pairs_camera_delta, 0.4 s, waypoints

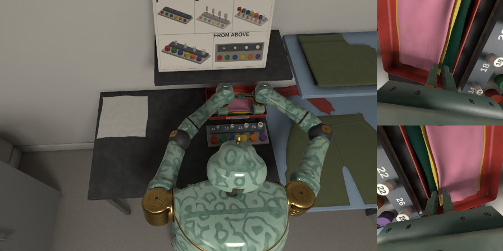R 337 -83 1346, 0 30 95, -4 -95 30, 13. L 163 -77 1341, 0 31 95, 5 95 -31, 13. Base. Camera 1197, 0 -46 -89

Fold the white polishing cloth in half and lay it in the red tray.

R: position x=+0 y=-12 z=-33 rotation rx=-4.6 ry=+0.2 rz=-0.4 | L: position x=+1 y=-12 z=-33 rotation rx=-4.5 ry=+0.0 rz=+0.0 | base forward=+0 left=+0 turn_left=+0.0
